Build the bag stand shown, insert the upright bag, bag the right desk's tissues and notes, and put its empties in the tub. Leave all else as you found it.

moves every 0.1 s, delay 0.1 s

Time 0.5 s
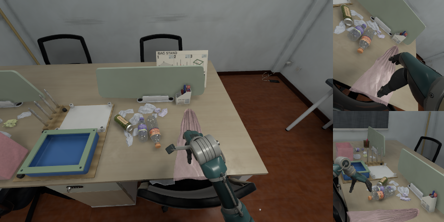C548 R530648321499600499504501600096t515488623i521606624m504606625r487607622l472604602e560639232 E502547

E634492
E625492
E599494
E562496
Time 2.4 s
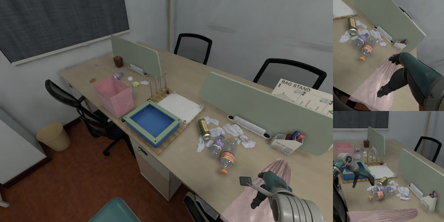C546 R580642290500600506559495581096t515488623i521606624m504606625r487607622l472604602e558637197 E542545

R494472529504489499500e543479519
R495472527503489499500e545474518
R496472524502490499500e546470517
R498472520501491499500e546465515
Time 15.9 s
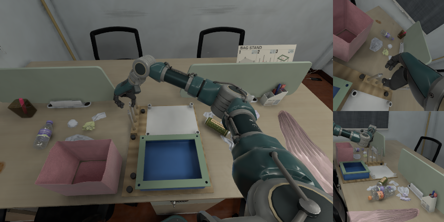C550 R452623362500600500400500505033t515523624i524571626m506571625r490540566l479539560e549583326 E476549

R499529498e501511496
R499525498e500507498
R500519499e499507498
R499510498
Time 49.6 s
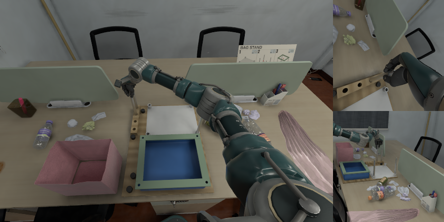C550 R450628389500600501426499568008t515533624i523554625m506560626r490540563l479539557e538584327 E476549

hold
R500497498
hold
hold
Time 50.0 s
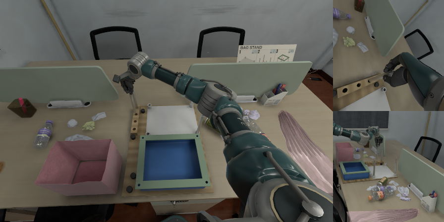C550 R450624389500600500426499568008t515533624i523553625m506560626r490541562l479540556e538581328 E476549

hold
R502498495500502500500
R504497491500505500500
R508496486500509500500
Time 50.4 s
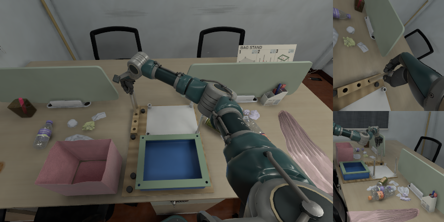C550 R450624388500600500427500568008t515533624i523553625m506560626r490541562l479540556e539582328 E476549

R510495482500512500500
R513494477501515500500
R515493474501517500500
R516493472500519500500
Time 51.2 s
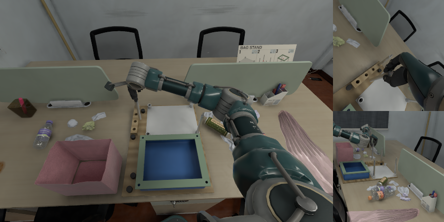C550 R461620371499600502462498593008t515533624i523553625m506560626r490541562l479540556e551584325 E476549

R515493473500518500500
R514494476500517500500
R513494478500515499500
R510496481499512499500
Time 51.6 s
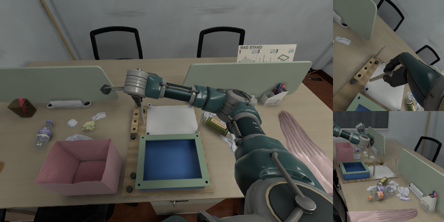C550 R468617361499600503487497599008t515533624i523553625m506560626r490541562l479540556e553585325 E476549

R508498484499510499500
R506504488500507499500
R504508491500505499500
R502513494500503500500
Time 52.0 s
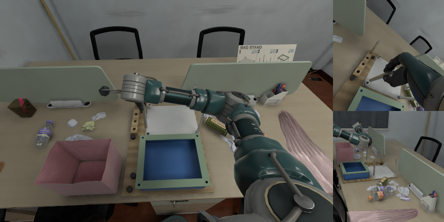C550 R472617355500600503502497600008t515533624i523553625m506560626r490541562l479540556e553586324 E476549

R500514496
R500513498t499503499
R500508499
R500504499
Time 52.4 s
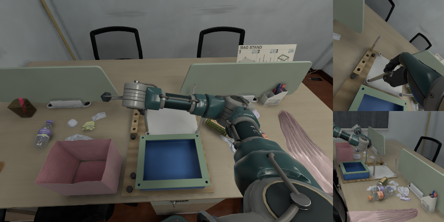C550 R472622353500600503504497600008t515533624i523553625m506560626r490541562l479540556e553589323 E476549

hold
hold
hold
hold
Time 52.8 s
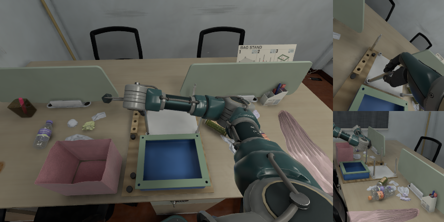C550 R473623353500600503504497600008t515533624i523553625m506560626r490541562l479540556e553590323 E476549

R498506498501500499500e498499501
R496512498501500498500
R496513499
R497510499501500499500
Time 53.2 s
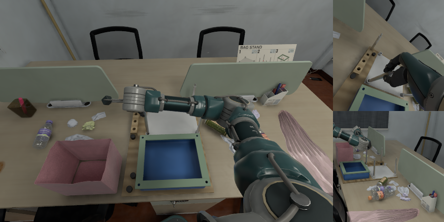C550 R472625353502600504504496600008t515533624i523553625m506560626r490541562l479540556e553590323 E476549

R499508499
R499507498
R499506499
R499507499
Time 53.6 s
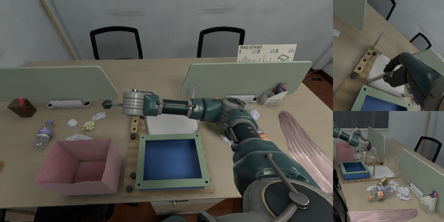C550 R472629353503600504504496600008t515533624i523553625m506560626r490541562l479540556e552591322 E476549

R500511498
R500515498
R500515498
R499511499
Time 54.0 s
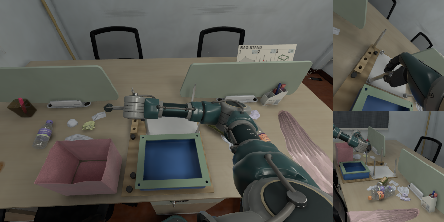C550 R472635353503600504504496600008t515533624i523553625m506560626r490541562l479540556e552594321 E476549

R499506499
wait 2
Rt500502500
Rt500501500m500499500
Rt500499500i500501500m500501500
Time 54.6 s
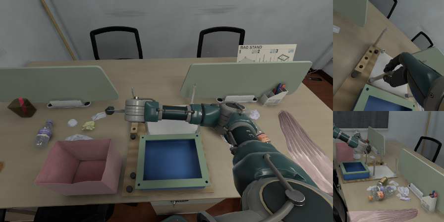C550 R471637353503600504504496600010t515532624i523553625m506560626r490541562l479540556e552595320 E476549

Rt500499500i500502500m500502500
Rt500498500i500503500m500502500
R500500498t500497500i500503500m500503500
Rt500494500i500508501m500505500r500500501l500500501
Rt500492500i500513501m500508500r500500502l500500502
R499499499t500494500r500499503l500499502
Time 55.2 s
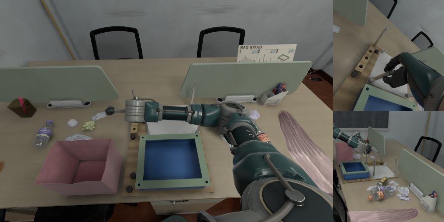C550 R472637353503600504504496600016t515529624i523558625m506564626r490541562l478540556e553595320 E476549

Ri501508500r500500502l501499502
Rr500500502
Rl501500501
Rl500500501
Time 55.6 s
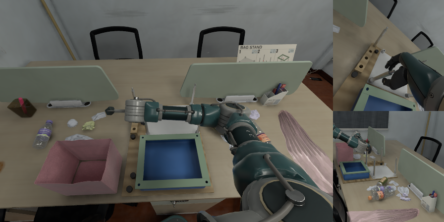C550 R472637353503600504504496600031t515524624i524569626m506570626r490541565l479539558e553595320 E476549

hold
hold
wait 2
R500491499
R499482499
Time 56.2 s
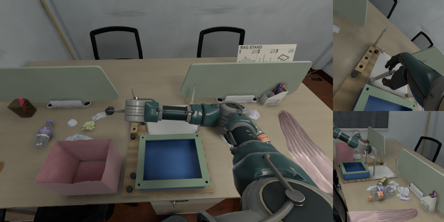C550 R471637353503600504504495600032t515523624i524570625m506570626r490541566l478539559e552595320 E476549

R499470500e499486507
R498465501t500499500i500501500m500501500e497484508
R494465507500499500500e494485508
R489474515500497500500e490486508
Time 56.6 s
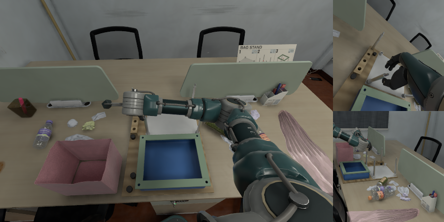C550 R471627354502600505504495600032t515523624i524570625m506570626r490541566l478539559e552590323 E476549

R483485528499494500500
R480493538499491500500
R479498545499488500500
R479498548500485501500
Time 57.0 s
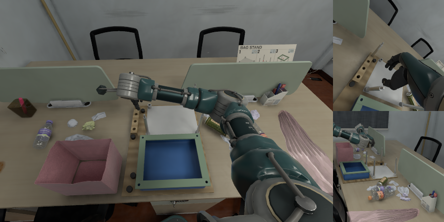C550 R465620364502600503497497600034t514522624i524571626m506571626r490541566l478539559e547586326 E476549

R479497550499483501500
R480497550499483501500e480487506
R482497547500484501500
R484498542500485501500
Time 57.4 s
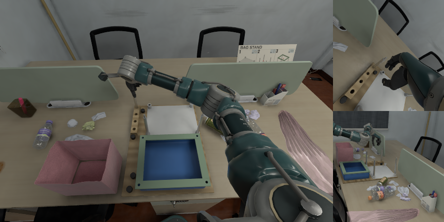C550 R457619384501600501475500597034t514522624i524571626m506571626r490541566l478539559e539581328 E476549

R487498534500487501500
R490498527500490501500
R493498518501493501500
R495499511501496501500
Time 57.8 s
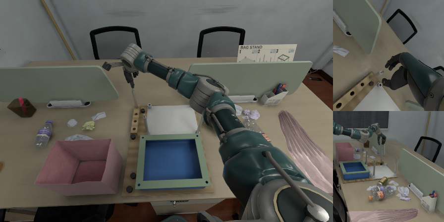C550 R452618399500600499458501591034t514522624i524571626m506571626r490541566l478539559e530577329 E476549

hold
R499500500
hold
hold
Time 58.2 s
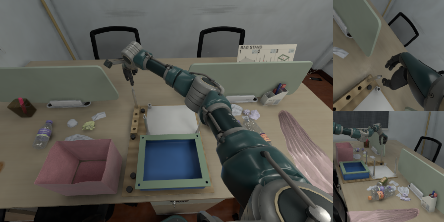C550 R450618402499600500454500589034t514522624i524571626m506571626r490541566l478539559e527576329 E476549

hold
R499507498
R499515498
R499523498
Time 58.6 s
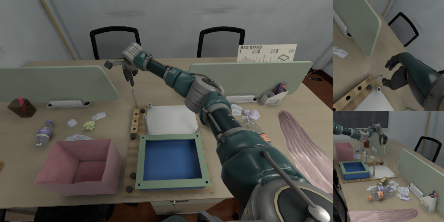C550 R450621402499600500455500589034t514522624i524571626m506571626r490541566l478539559e527578328 E476549

R499525498
R499527498
R499525498
R500522498
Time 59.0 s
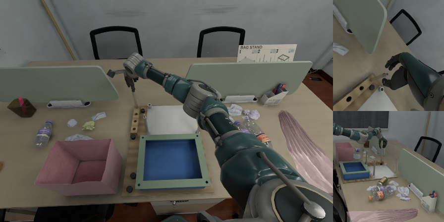C550 R450631402499600500455500589034t514522624i524571626m506571626r490541566l478539559e526581327 E476549

R500517498
R500510498
hold
hold
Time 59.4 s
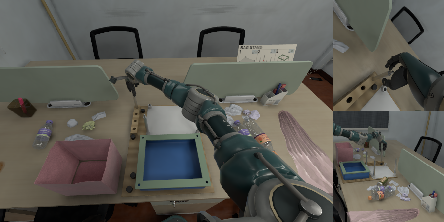C550 R450637402499600500455500589034t514522624i524571626m506571626r490541566l478539559e525585326 E476549

Rt501503500i500497500m500496500
R500499499t501506500i500494500m500494500
Rm500494500
Rt500505500i500494500m500494500
Rt500504500i500494500m500494500
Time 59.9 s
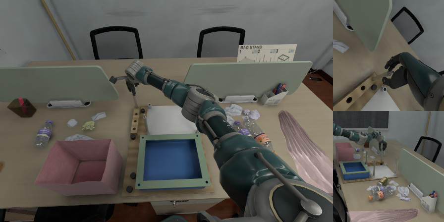C550 R450637403499600500455500589024t515527624i524566626m506566626r490541566l478539559e525585326 E476549

Rt500504500i500494500m500494500
Rt500504500i500494500m500494499
Rt500504500i500494500m500494499
Rt499500500i500494500m500499500
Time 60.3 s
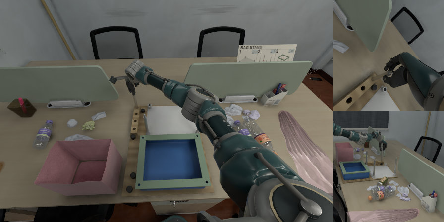C550 R450637402499600500455500589013t516531625i524559626m506559626r490541566l478539559e525585326 E476549

Ri499494500
Rt500504499i499498499m500498499
Rt500506499m500496499r500500499l500500499
R500498498t501507499r500500497l501500498
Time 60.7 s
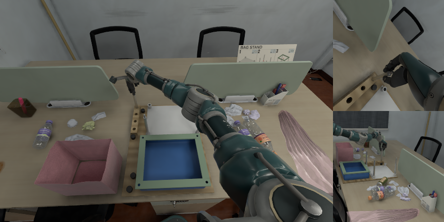C550 R450637403499600500455500589010t515531625i524554626m506558626r490541566l478539559e525585326 E476549

R500490498l501500497e500492503
R500480498i500498499m500496498
R500472499r500500498l500501498
R499472498
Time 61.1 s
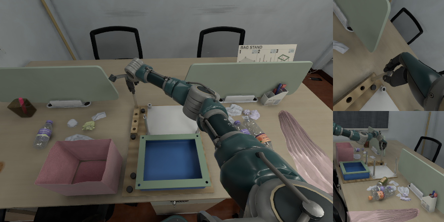C550 R450634402499600500455499589009t516532625i524555625m507558626r490540563l479539557e526582327 E476549

R499477498
R500485498
R500492498
hold
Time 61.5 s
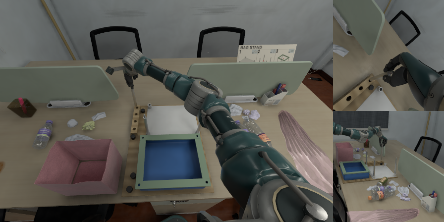C550 R450625402499600500455500589009t516532625i524554625m507558626r490541561l479540556e527579328 E476549

hold
hold
Ri500499500
R500499499
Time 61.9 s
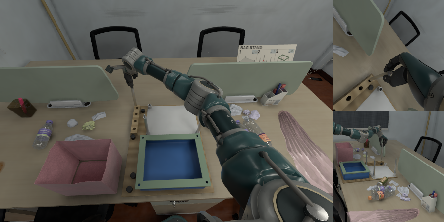C550 R450624402499600500455500589009t516532625i524554625m507558626r490541561l479540556e527579328 E476549

R503498499500502499500
R506496500500504499500
R511494501500508500500
R515493502500511500500
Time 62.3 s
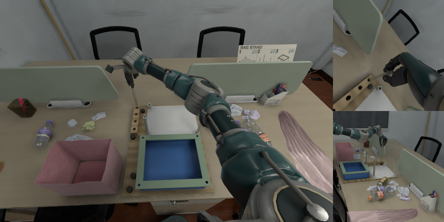C550 R451624403500600500457500590009t516532625i524554625m507558626r490541561l479540556e527578328 E476549

R519491503500513499500
R520490504500515499500
R522489505500516499500
R521490504500516499500
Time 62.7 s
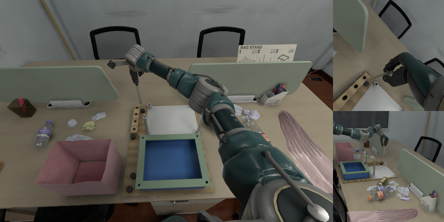C550 R459620405501600500474500596009t516532625i524554625m507558626r490541561l479540556e531577329 E476549

R519490504500514499500
R517492503500512499500
R514494502500510500500
R511497501500509500500
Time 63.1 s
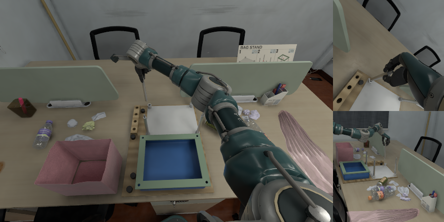C550 R467617407502600499493501600009t516532625i524554625m507558626r490541561l479540556e533576329 E476549

R508502500500506499500
R505508500500504499500
R503513499e500502499
R501513499500501500500
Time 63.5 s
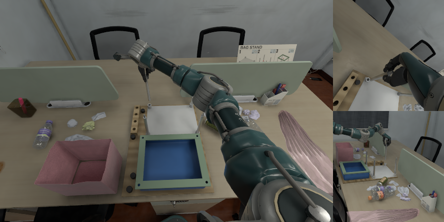C550 R471618408502600499503501600009t516532625i524554625m507558626r490541561l479540556e533576329 E476549

R501510499
R500508498
hold
hold
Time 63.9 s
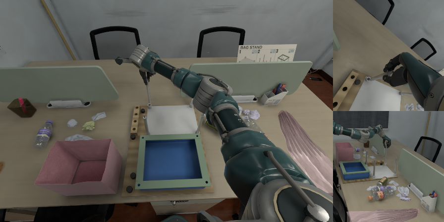C550 R471623408502600499504501600009t516532625i524554625m507558626r490541561l479540556e534577329 E476549

hold
hold
hold
R498505499501500501500
